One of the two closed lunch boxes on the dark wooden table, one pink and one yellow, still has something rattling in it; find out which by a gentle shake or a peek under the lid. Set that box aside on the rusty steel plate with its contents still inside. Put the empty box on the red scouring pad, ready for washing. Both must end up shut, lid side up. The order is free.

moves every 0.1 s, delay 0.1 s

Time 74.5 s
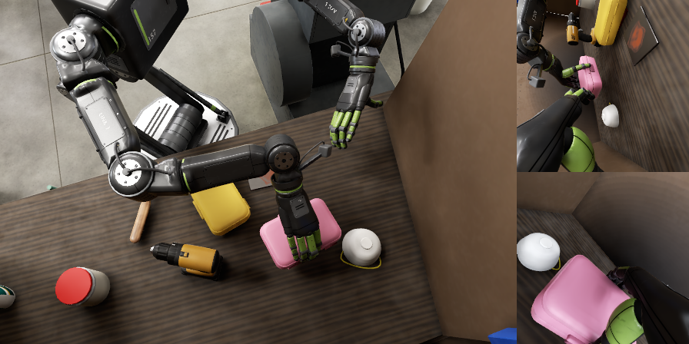C568 R519704300493599485549490413096t515486622i521612620m504612623r488611621l472604603e435665315 L563697360549574454571498571096t515536606i522370607m504370608r487369605l470377586e513663456

R498494546500496500500 L510497505500496500500
R496496545500496500500 L504498503
R493498545500496500500e507498504
R489500544e508490504
R487501544500498500500e508485504
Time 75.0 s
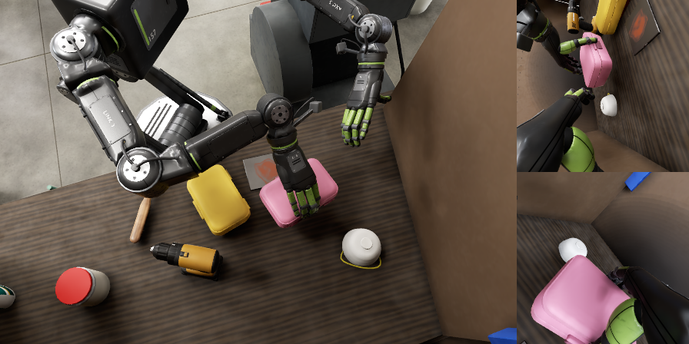C568 R517703325494599484556490418096t515486622i521612620m504612623r488611621l472604603e438663317 L567696362551575457567497574096t515536606i522370607m504370608r487369605l470377586e513662455

R486502543e509484505
R485505542501498501500e511484507 L499499502
R484512536e510486507 Le499500498
R484519528e508495506
R486524517e504506503
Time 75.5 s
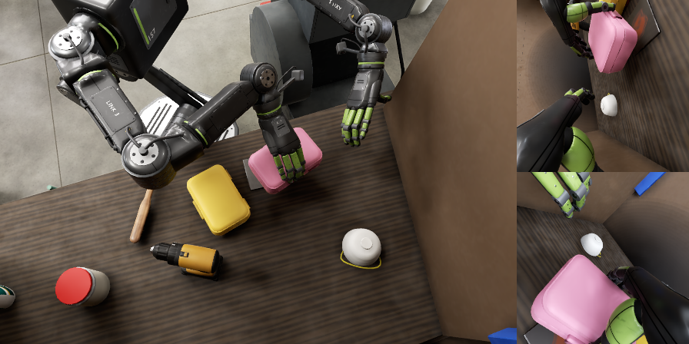C568 R509708346494599484558490419096t515486622i521612620m504612623r488611621l472604603e443656320 L567696362551574457567497574096t515536606i522370607m504370608r487369605l470377586e513662455

R490524507500499500500
R492522501t494518502i500488504
R494517499
R495511500
R497507500
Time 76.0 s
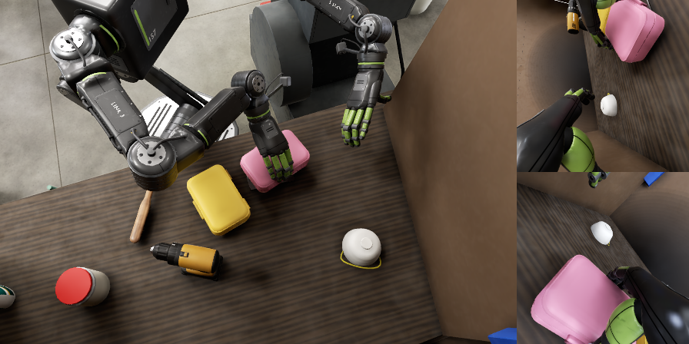C568 R504721348494599484559491420096t515486622i521612620m504612623r488611621l472604603e442661319 L567696362551574457567497574096t515536606i522370607m504370608r487369605l470377586e513662455

R498502501
R499499501
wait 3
R499499501t497512502i500491503m501492501r501490503
R499500501t498504501i500497501m500497500r500496501
Rt500499499i500501499m500501499r500501499l500501500
Rt500497498i500503498m500503498r500503498l500503498
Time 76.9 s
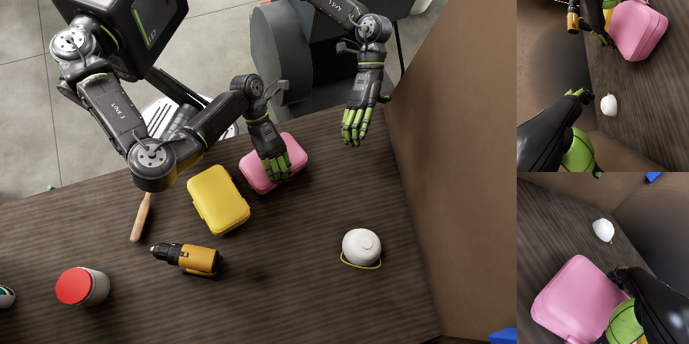C568 R503722348494599484559490419096t515484621i521613620m504612623r488611620l472604603e442662319 L567696362551574457567497574096t515536606i522370607m504370608r487369605l470377586e513662455

Rt500496497i500505497m500505497r500505497l500506496
Rt500488493i500515488m500512490r500516488l499517486
Rt501482487i500514489m500513489r500518485l497519483
Rt498486489m500510491r500513489
Rt499494494m500506495r500505495l499506493
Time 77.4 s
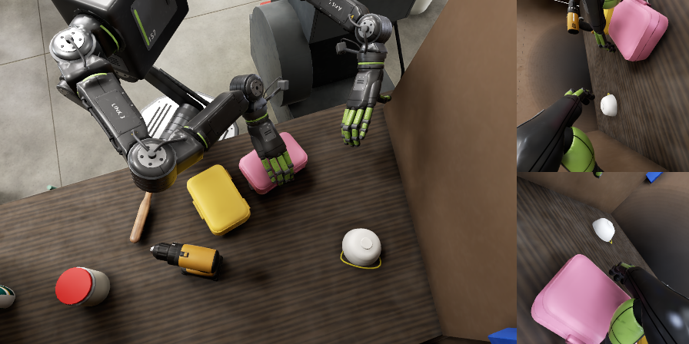C568 R503722348494599484559491420096t516465609i521629607m504627611r488631605l470623587e442662319 L567696362551574457567497574096t515536606i522370607m504370608r487369605l470377586e513662455

Rt500499497l500503497
hold
Rr500499500
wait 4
R500497501
R500491501
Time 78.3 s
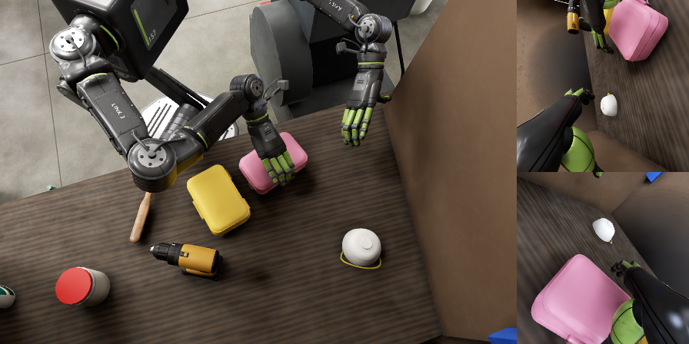C568 R503722348494599484559491420096t516464606i521629607m504630608r488630604l470624585e442662319 L567696362551574457567497574096t515536606i522370607m504370608r487369605l470377586e513662455

R499484501
R499474500
R498465499499500499500e498478498 Le499501498
R495461494498500498500e493471496
R493461487496500496500e487475493
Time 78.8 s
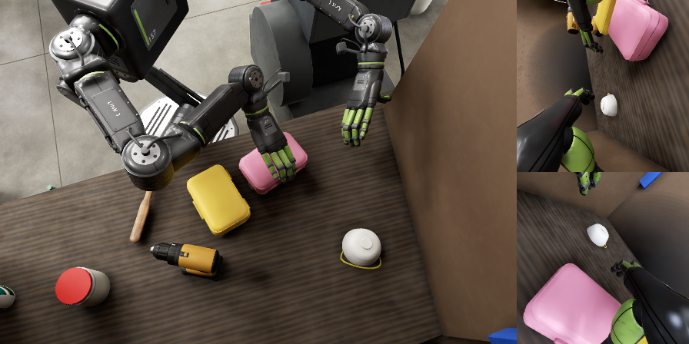C568 R503710348495598483559489420096t516464606i521629607m504630608r488630604l470624585e440652318 L567696362551574457567497574096t515536606i522370607m504370608r487369605l470377586e513662455

R490466483495500495500e482479491
R489472481495500495500e480476492
R491478483495500495500
R493482486496501496500
R494487490497501497500
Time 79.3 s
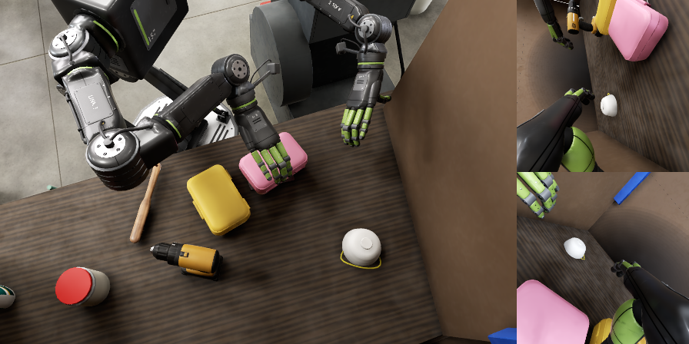C568 R499694338504597475557477421096t516464606i521629607m504630608r488630604l470624585e430643314 L567696362551574457567497574096t515536606i522370607m504370608r487369605l470377586e513662455

R495490493498500498500
R497494497
hold
hold
hold
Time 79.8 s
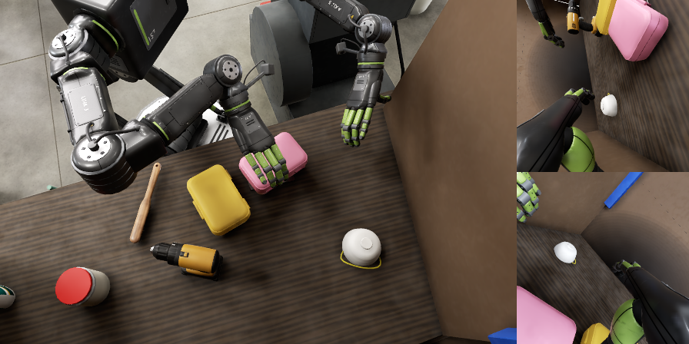C568 R497691335506596473556474421096t516464606i521629607m504630608r488630604l470624585e427642312 L567696362551574457567497574096t515536606i522370607m504370608r487369605l470377586e513662455

hold
hold
hold
hold
hold
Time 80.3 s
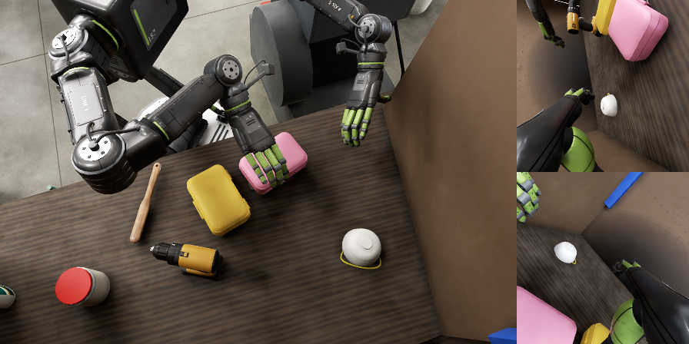C568 R497691335506596473556474421096t516464606i521629607m504630608r488630604l470624585e427642313 L567696362551574457567497574096t515536606i522370607m504370608r487369605l470377586e513662455

hold
hold
hold
hold
hold
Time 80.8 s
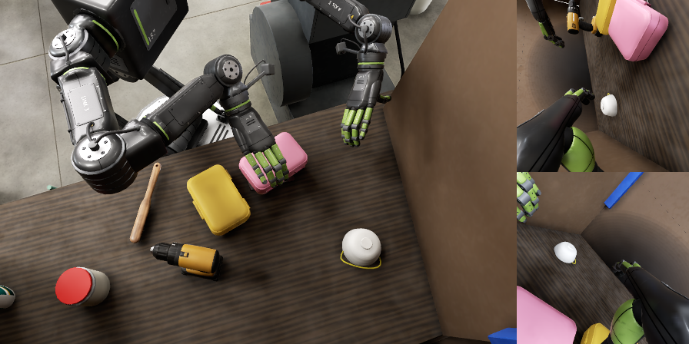C568 R497691335506596473556474421096t516464606i521629607m504630608r488630604l470624585e427642313 L567696362551574457567497574096t515536606i522370607m504370608r487369605l470377586e513662455

done
